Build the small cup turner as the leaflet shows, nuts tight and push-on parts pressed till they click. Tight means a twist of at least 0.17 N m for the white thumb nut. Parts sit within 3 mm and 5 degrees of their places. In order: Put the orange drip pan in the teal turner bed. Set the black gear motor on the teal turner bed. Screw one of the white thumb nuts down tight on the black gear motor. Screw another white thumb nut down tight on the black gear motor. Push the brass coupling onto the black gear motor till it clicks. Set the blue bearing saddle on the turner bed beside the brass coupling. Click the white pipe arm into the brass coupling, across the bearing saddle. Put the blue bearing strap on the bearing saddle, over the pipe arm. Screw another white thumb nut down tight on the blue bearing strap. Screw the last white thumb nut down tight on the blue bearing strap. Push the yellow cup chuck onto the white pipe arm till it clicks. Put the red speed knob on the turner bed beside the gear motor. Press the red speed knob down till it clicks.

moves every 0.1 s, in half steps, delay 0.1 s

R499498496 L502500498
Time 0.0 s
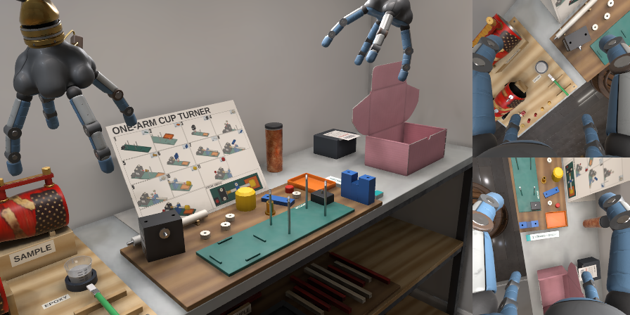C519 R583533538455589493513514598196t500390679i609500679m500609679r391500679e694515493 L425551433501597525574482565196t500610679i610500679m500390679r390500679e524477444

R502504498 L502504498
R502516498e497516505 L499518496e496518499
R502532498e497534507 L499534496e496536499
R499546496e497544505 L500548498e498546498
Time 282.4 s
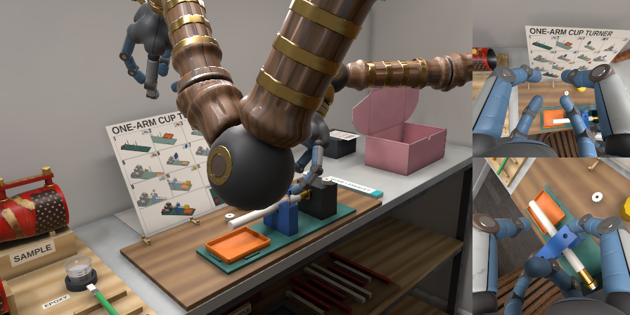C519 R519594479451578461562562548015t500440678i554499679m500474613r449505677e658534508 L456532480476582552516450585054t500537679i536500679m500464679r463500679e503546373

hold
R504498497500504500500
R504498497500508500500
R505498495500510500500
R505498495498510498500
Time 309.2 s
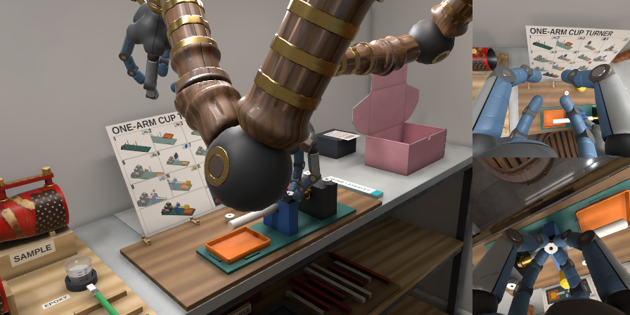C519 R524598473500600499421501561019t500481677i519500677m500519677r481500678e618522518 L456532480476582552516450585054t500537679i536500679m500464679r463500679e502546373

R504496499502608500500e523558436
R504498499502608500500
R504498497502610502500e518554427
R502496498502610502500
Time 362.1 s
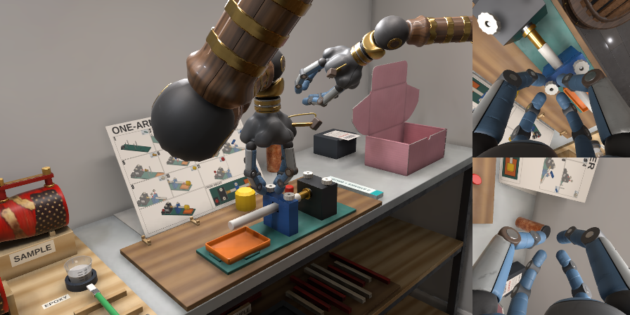C519 R547557557433557547501437578034t500473679i526500678m500527679r474500678e698510515 L514598485500600499583500444033t500526679i526500679m500473679r473500679e488536384

L502498498502396502500e570546492
L502500498502396502500
L500500498500396502500e571536499
L501500496500396500500
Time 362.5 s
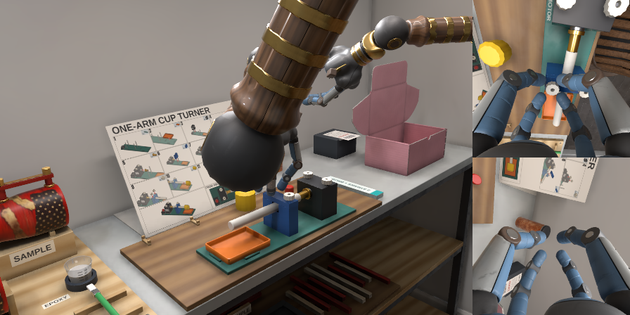C519 R547557557433557547501437578034t500473679i526500678m500527679r474500678e698510515 L514598485500600500598500520033t500526679i526500679m500473679r473500679e504545383

L501498496500400502500e560524504
L502498498500436502500
L500498498500476502500
hold
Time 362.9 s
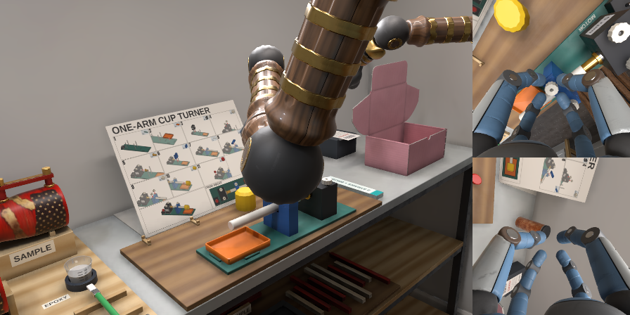C519 R547557557433557547501437578034t500473679i526500678m500527679r474500678e698510515 L514598485500600500577500564033t500526679i526500679m500473679r473500679e513549383

hold
hold
hold
L502500498
hold
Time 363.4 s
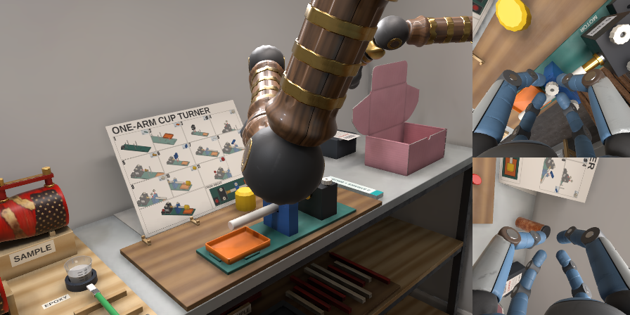C519 R547557557433557547501437578034t500473679i526500678m500527679r474500678e698510515 L514598485500600500577500564033t500526679i526500679m500473679r473500679e513549383

L502500498
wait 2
L499500496500506500500t500498500i498500500m500502500r502500500
L499500496500512500500t500495500i495500500m500505500r505500500
L499500496502516500500t500495500
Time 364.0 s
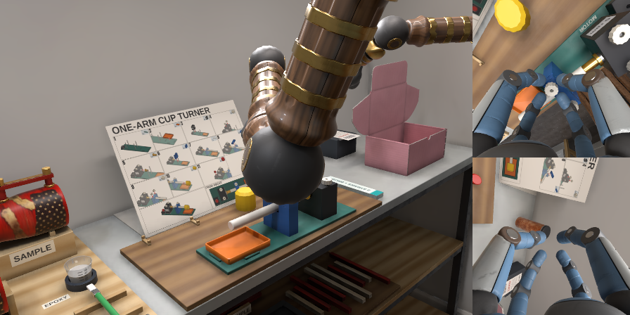C519 R547557557433557547501437578034t500473679i526500678m500527679r474500678e698510515 L514598485500600500579501562031t500525679i525500679m500474679r474500679e513549383

L499498496502524500500t500499500i499500500m500501500r501500500
L500498498500554500500t500495498i493500497m500507497r507500497e458484503
L500498498500586500500t500490495i486500493m500515493r515500493
L497500496500602500500t500485492i479500488m500522488r522500488e426464505
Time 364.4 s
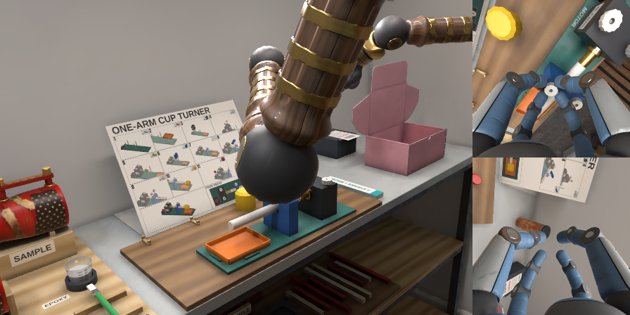C519 R547557557433557547502437578034t500473679i526500678m500527679r474500678e698510515 L515598485499600500594501534021t500520678i520500678m500479678r479501678e506546382

L497498496500604500500
L498498498500604498500t500488493i483501490m501518489r518499489e421452512
L500498498500604498500i484500491m501517491r517498490
L500498498500604500500t500489494m501516491e424446520
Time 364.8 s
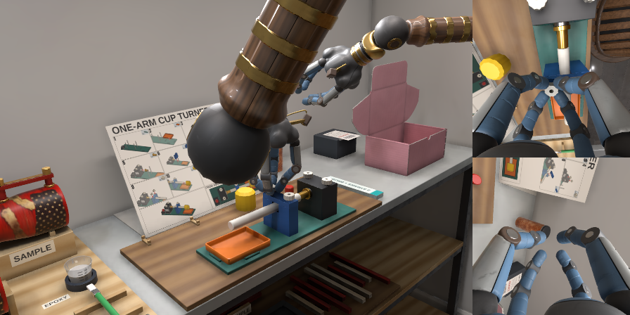C519 R547557557433557547501437578034t500473679i526500678m500527679r474500678e698510515 L515598485500600500590500457018t500519678i519500677m500481677r481501677e489537384

L500496498500604500500
L498496498500604498500
L498498498500604498500e438438527
L498498498500604500500
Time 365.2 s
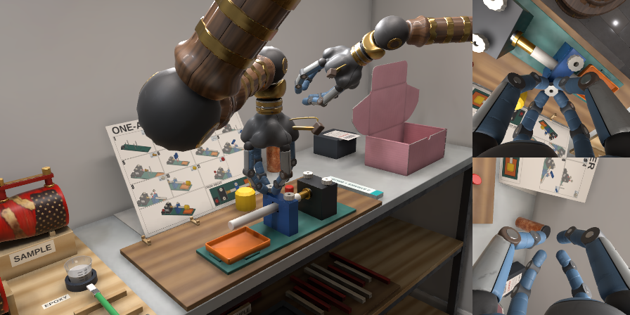C519 R547557557433557547501437578034t500473679i526500678m500527679r474500678e698510515 L515598485499600500542500409019t500519678i519500677m500481678r481501678e478528387

L498496498500604500500
L498496498500602498500e454434534
L498496498500602498500
L500496498500604500500
